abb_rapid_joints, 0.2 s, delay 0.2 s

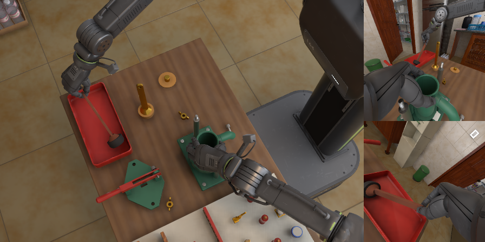R joints 96 32 -113 52 102 -41 7, 720 -252 125, 0 0 -100, 97 23 0, 0, tips 16 33 104, 14 42 105, 5 38 53, -9 36 47, -18 35 43. L joints 91 50 -104 112 99 -26 37, 471 37 145, -32 -56 -77, -87 50 0, 55, tips 12 -10 105, 17 -79 107, 4 -75 105, -10 -75 102, -23 -76 91. Torso joints 644. Base. Camera 664 347 1148, -14 -36 -92, -90 43 -3
T_ROB_R: MoveAbsJ [95.6,31.6,-113.0,52.3,102.1,-40.6,7.1], vmax, fine, tool0;
T_ROB_R: g_MoveTo 0.0;
T_ROB_R: Set_thumb [16.1,33.4,104.0];
T_ROB_R: Set_index [14.1,42.0,105.1];
T_ROB_R: Set_middle [5.4,38.0,52.7];
T_ROB_R: Set_ring [-8.9,35.8,47.1];
T_ROB_R: Set_little [-18.1,35.3,42.8];
T_ROB_L: MoveAbsJ [90.6,50.5,-103.9,112.4,99.3,-26.2,36.7], vmax, fine, tool0;
T_ROB_L: g_MoveTo 54.8;
T_ROB_L: Set_thumb [11.9,-9.5,104.6];
T_ROB_L: Set_index [17.3,-78.7,107.2];
T_ROB_L: Set_middle [3.6,-75.1,105.3];
T_ROB_L: Set_ring [-10.2,-74.6,102.2];
T_ROB_L: Set_little [-23.3,-76.1,91.0];
Set_torso [643.8];
Set_base [0.0,0.0,0.0];

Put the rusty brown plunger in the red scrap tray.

T_ROB_R: MoveAbsJ [84.0,28.3,-106.5,36.6,108.0,-37.4,-9.0], vmax, fine, tool0;
T_ROB_R: Set_thumb [16.8,54.6,94.1];
T_ROB_R: Set_index [19.2,20.1,93.5];
T_ROB_R: Set_middle [5.4,38.1,52.7];
T_ROB_R: Set_ring [-9.1,36.0,46.8];
T_ROB_R: Set_little [-17.7,35.3,42.7];
T_ROB_L: MoveAbsJ [90.6,50.4,-103.8,112.3,99.4,-26.2,36.6], vmax, fine, tool0;
T_ROB_L: g_MoveTo 39.7;
T_ROB_L: Set_thumb [12.7,-32.5,100.6];
T_ROB_L: Set_index [17.3,-72.7,107.9];
T_ROB_L: Set_middle [3.7,-64.0,103.6];
T_ROB_L: Set_ring [-10.2,-74.4,102.2];
T_ROB_L: Set_little [-23.0,-77.0,91.0];
Set_base [-0.1,-0.1,0.0];
